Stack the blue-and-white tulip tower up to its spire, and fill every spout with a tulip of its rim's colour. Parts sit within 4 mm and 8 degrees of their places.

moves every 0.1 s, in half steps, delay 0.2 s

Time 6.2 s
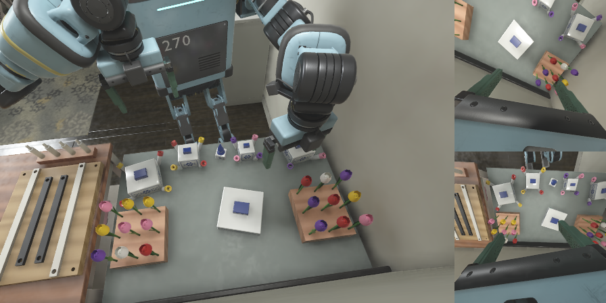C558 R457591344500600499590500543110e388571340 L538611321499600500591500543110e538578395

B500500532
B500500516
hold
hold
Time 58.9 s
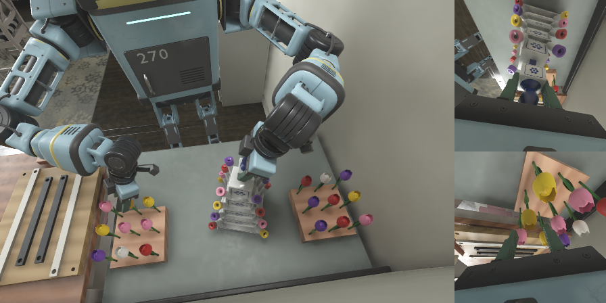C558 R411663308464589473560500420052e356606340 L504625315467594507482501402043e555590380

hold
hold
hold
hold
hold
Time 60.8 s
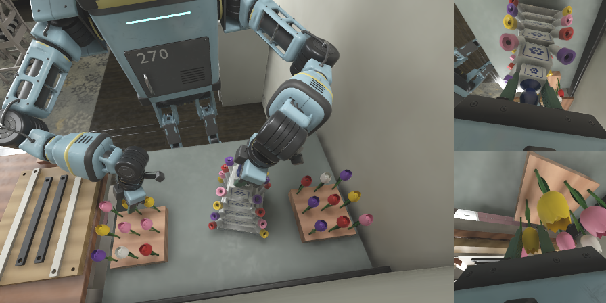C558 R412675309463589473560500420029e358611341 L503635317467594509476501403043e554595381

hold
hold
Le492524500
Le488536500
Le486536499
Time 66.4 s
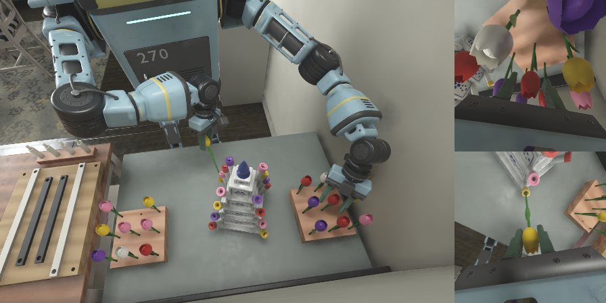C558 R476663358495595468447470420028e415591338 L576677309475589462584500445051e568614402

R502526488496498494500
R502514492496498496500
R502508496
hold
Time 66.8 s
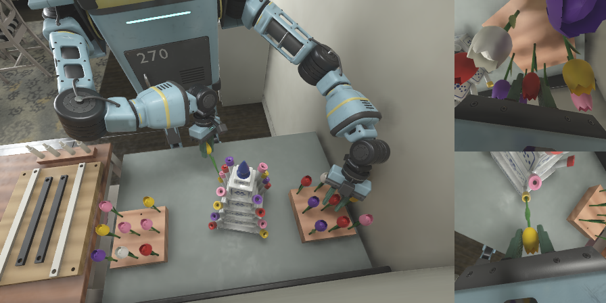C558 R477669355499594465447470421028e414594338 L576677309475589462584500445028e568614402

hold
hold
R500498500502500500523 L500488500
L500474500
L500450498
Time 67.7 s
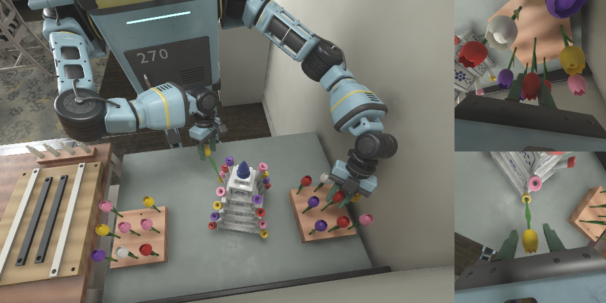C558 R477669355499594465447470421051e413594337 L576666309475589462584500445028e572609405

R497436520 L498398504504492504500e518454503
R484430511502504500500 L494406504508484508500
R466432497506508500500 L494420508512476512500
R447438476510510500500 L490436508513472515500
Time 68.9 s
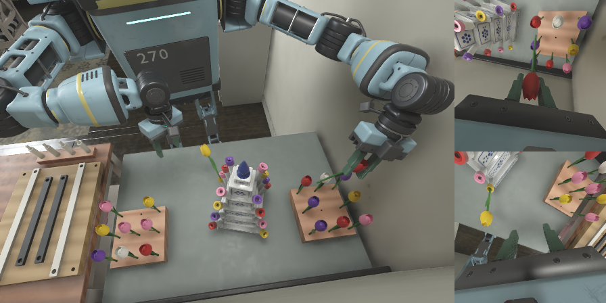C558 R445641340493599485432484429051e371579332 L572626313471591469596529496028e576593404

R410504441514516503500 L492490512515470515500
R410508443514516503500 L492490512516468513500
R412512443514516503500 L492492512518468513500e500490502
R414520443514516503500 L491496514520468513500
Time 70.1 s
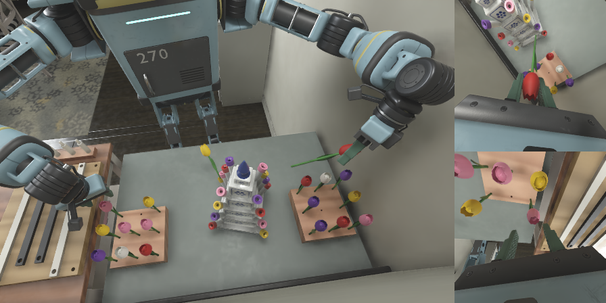C558 R397660309490597521412500453051e343589342 L567621321464592483561537570028e576591404

L493504518522468509500
L493506516520470507500
L493506516520468507500
L493506516522468507500
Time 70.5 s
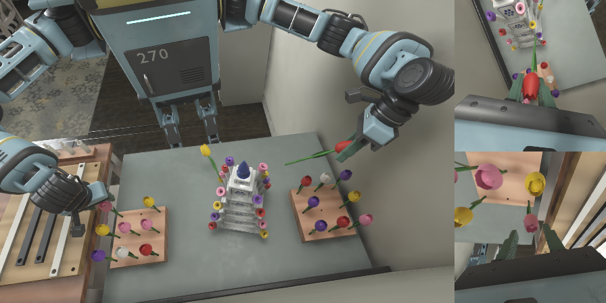C558 R396664309489597522411500455051e343590342 L565622324462592488540528587028e577592405

L493508516522468507500e504496506
L493510518520468505500
L495508518520468505500
L493508518522470505500
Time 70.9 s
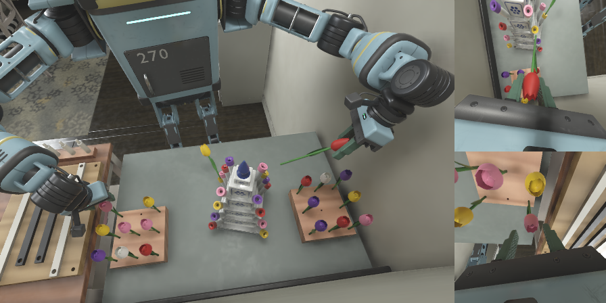C558 R396664309489597522411500455051e343590342 L564624328460592493517515598028e578592407

L493510518522470505500
L493510518522468503500
L495512518522468503500
L495512518522468503500
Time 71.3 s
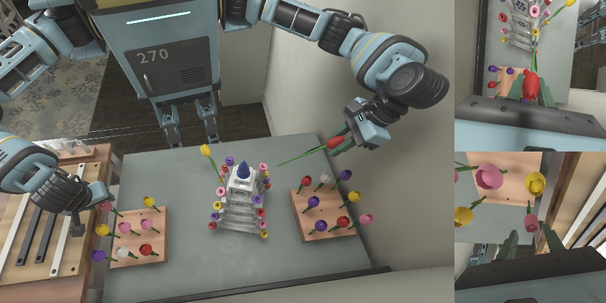C558 R396664309489597522411500455051e343590342 L562626332459591498493499600028e578593408

L495512518522470503500
L493514520522470501500
L495516520524468501500
L495518520524468501500
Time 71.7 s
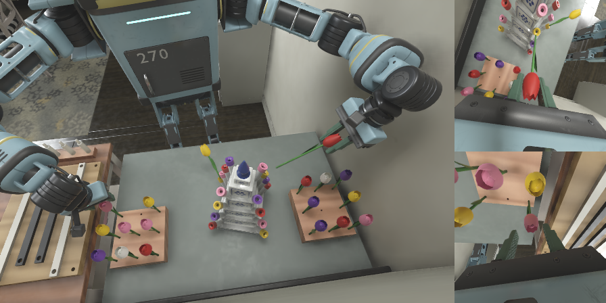C558 R396664309489597522411500455051e343590342 L561628336457590503471483594028e579594410

L495518518522472501500
L498512512512484498500
L500504504504494498500
hold
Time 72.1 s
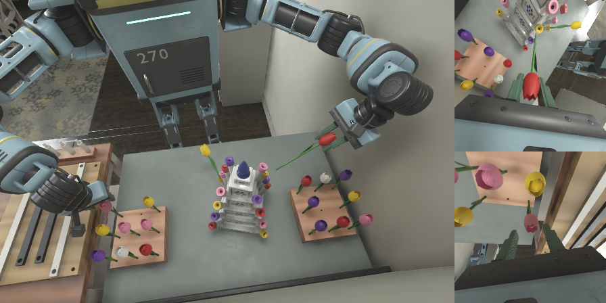C558 R396664309489597522411500455051e343590342 L560632340456589509452468581028e580595411

hold
L498512508510488500500
L495522516520474501500
L495530520524468499500
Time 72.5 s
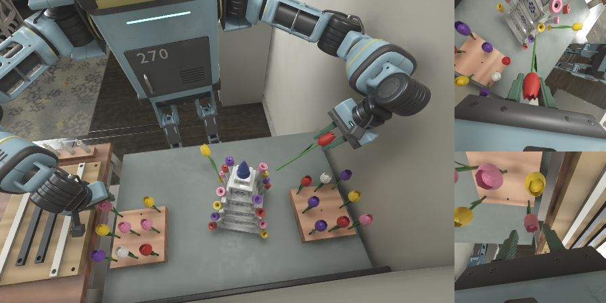C558 R396664309489597522411500455051e343590342 L560632340456589509450467580028e580596411

L495530520522470497500
L495534520522470497500
L495536520524470497500
L495540520524470497500e502506508
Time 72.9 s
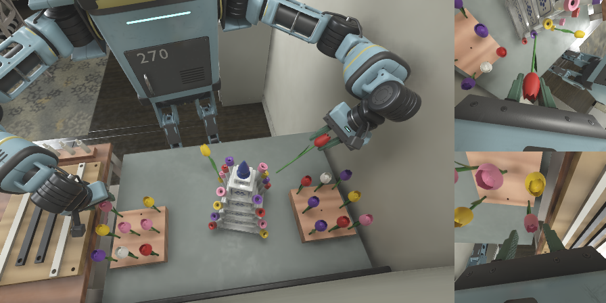C558 R396664309489597522411500455051e343590342 L559639344455588514433456560028e580598414

L495542520524470497500
L491546516522472497500
L484554509520474497500
L478552499516482497500
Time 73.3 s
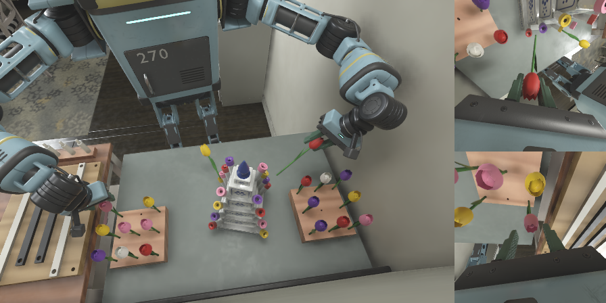C558 R396663309489597522411500455051e343590342 L558647348453586519421449535028e580600415

L478542493510488498500
L484528493
L490514496
L496506498
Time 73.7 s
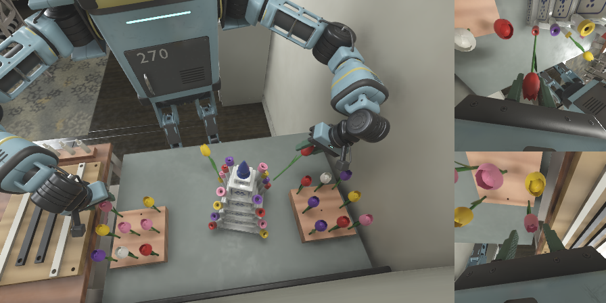C558 R396664309489597522411500455051e343590342 L554657348452585523417448520028e578604413

hold
hold
hold
R500508500 L500504502
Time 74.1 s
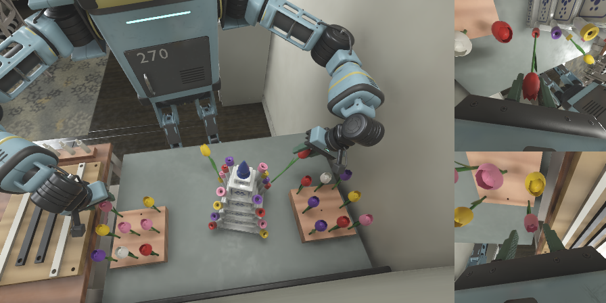C558 R396664309489597522411500455051e343590342 L553659348452585522417448520028e578605413

R498516498 L498508504500498500500
R498526498 L496514506498498502500
R498534498 L492518506496498502500
R498538498e508510496 L488524504494498502500
R498536498 L484528499492496502500
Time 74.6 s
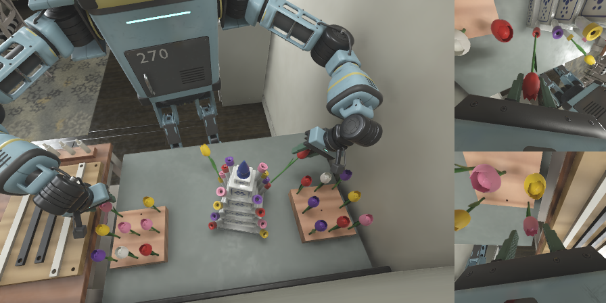C558 R396668309489597522411500455051e344593342 L552661349451585521417447519028e578606415

R500528498 L480530497492494502500
R500520502500500500475 L476534497492494502500
L476536497490494504500
L480534497492494504500
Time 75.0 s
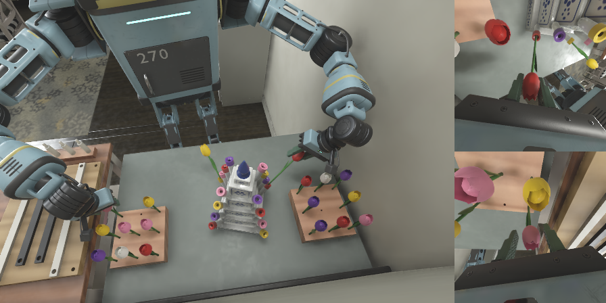C558 R396675308489597522411500455051e346595342 L548667349450585515417448519028e579609417

L486524497494496502500
L490514498496498500500
L496506500
hold
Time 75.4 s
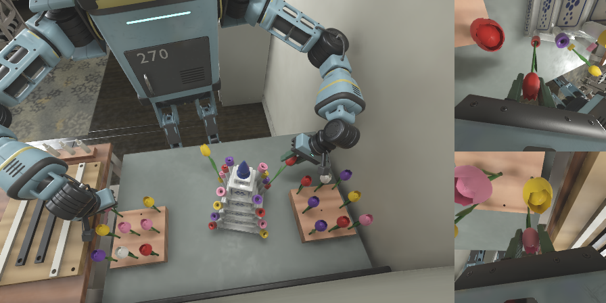C558 R396675309489597522411500455028e346595342 L544673348448585509417447519028e578612419

L500500500
hold
R500498500 L500500500500500500524
R500488500
R500474500
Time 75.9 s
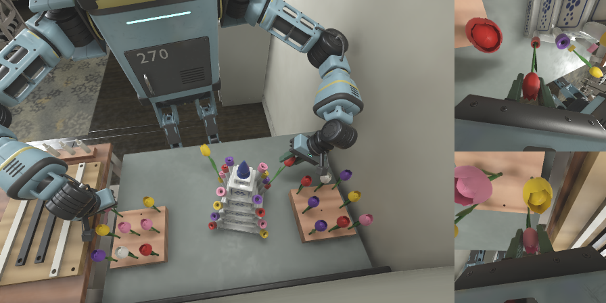C558 R396675308489597522411500455027e345595342 L544674348448585508417447519033e578612419

R500452498
R500432498 L502498500
R502418500498502498500 L506490498
R504408500496502496500 L512478498
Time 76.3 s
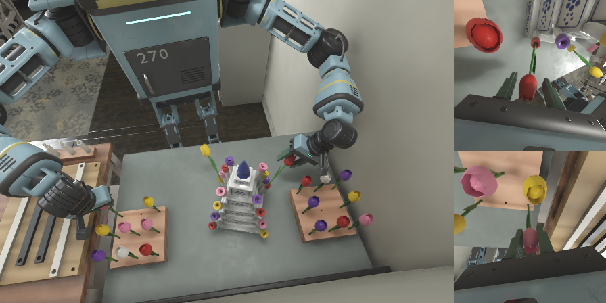C558 R396666308489597522411500455027e343591342 L544673348448585508417447519052e578612420

R506402502496504494500 L524460497
R514396505494506492500e480454511 L536446495500502498500
R526396511492508490500 L548444492500508494500
R537402519490510490500 L554454490502512490500
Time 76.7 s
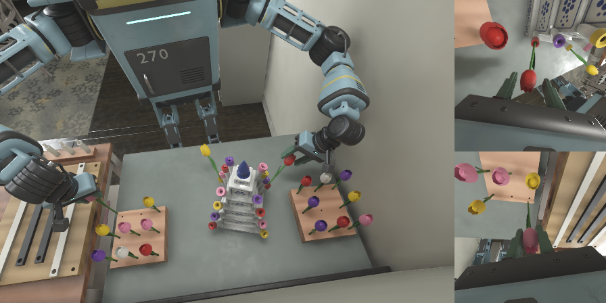C558 R397645309494598518410503457027e339582344 L549666348449585508417448520052e580608420

R551412528490510488500 L559470486505518482500e495472464
R565422536488510488500 L561486486505524476500e490474458
R574438545490510488500 L559496486505528474500
R584450551490508488500 L559498486505528474500
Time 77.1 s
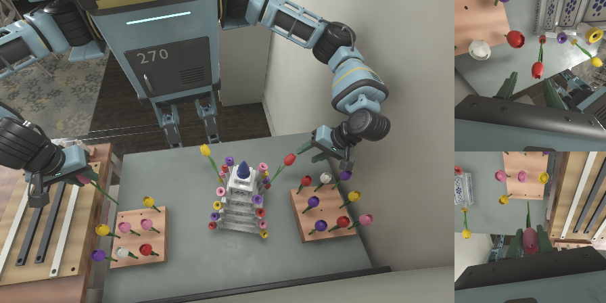C558 R408626315504599510407507464027e337575345 L562659345461590516415457530052e579603413

R588470557492508490500 L559500486505528474500
R594478560492508490500e543480478 L561498484503528474500
R594486560492508490500e551478476 L559498484503528474500
R594488560490506490500 L559498484505528472500
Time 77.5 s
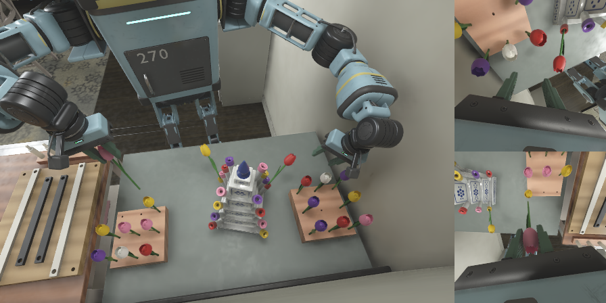C558 R426618327512599503406513469027e345571342 L574658342482595525416472547052e575600405

R594492560492506490500 L555502486505528472500
R594492560492508490500 L551506486503526474500
R594498560492508490500 L546514488503526474500
R592506561490508490500 L538520489505528474500
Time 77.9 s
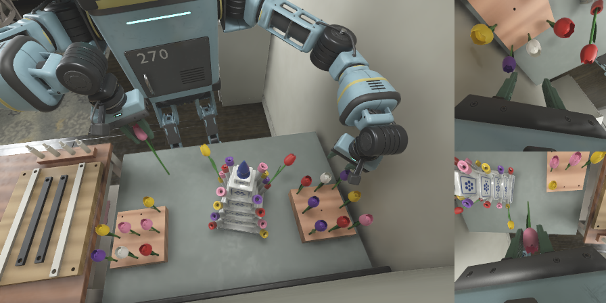C558 R446616340519598495405517473027e359567336 L586659339507595529423486563052e572597399

R588520557490508490500e589490485 L528528491505528474500
R582536553492506490500e588500489 L518534493503524476500
R571552541492506490500e578518493 L512528496503518482500
R559564528494506492500e566532494 L508520498502512488500
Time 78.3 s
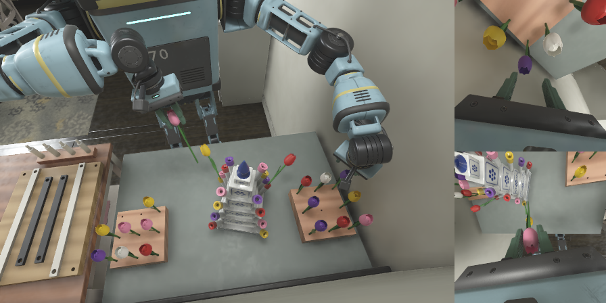C558 R466620352526596488405522477027e379566333 L593664337530591529436497576052e570599397

R546562512496504494500e548534496 L502510500500506494500
R530552497496502496500e530530497
R516532493
R508516494
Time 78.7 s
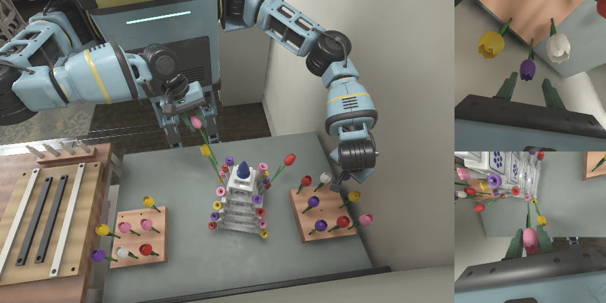C558 R476632355530594483406526479027e390572332 L594667337536589528440500580052e569600397

R502506496 L500500500
R500502498
hold
hold
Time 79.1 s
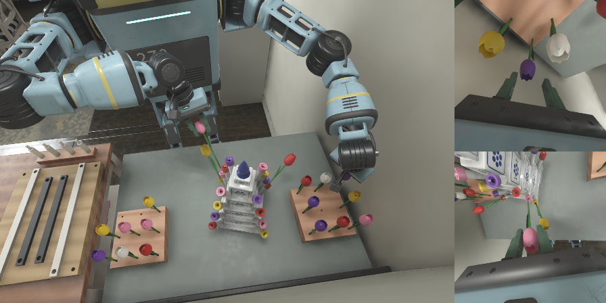C558 R477635354530594483406526479027e391574332 L594667337536589527440500580052e569600397

R500504498 L506504500
R500508496496502500500 L514508501
R502516494494502500500 L518520503
R506520494494502500500 L516530503
R508524492496502500500 L510538500
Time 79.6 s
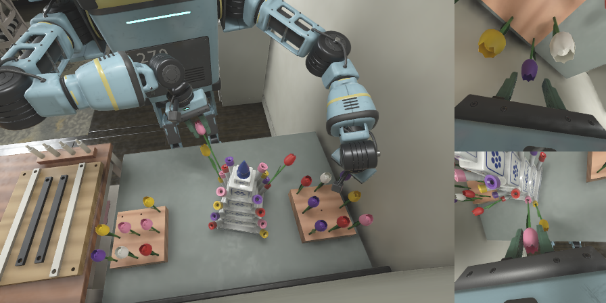C558 R477636353530593480406526479027e392574332 L596669337536589528440500580052e569601396

R508528490496502498500 L504538500
R510534488494502498500 L500530500
R513536486 L500518500500500500475
R513536486496500500500 L500510498
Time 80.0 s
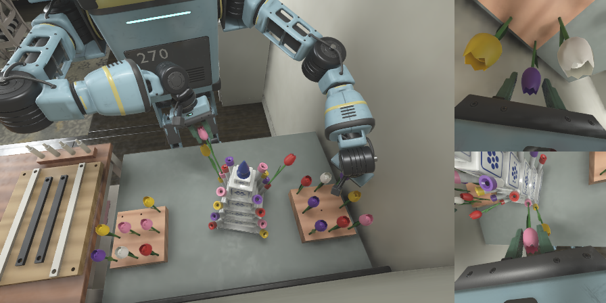C558 R479642351531592477406526479027e394578332 L597677337536589528440500580052e566605395

R510532488496500500500e514512501
R508524492496502500500
R506512494
R502504496
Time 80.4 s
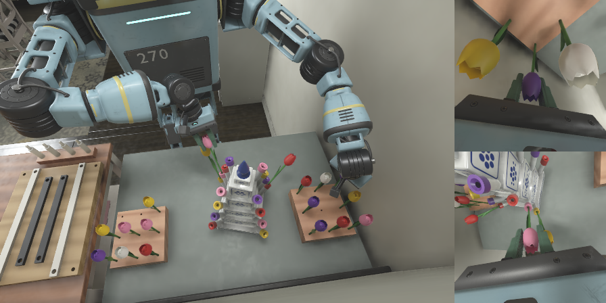C558 R482649349530592474406525479027e397582332 L597678337536589528440500580028e566606395

R500502500 L500500502500500500497
hold
L500500500500500500496
hold
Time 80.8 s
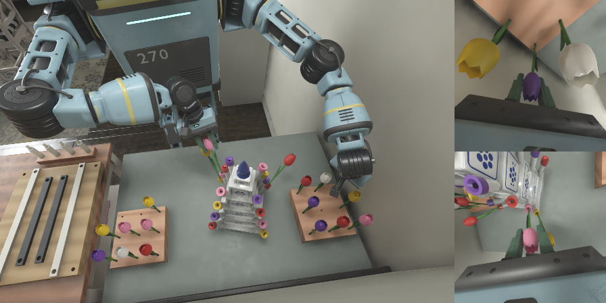C558 R482650348530592473405525480027e397582332 L597678337536589528440500580027e566606395

hold
hold
hold
R500500500500500500525 L500488500
L500472500
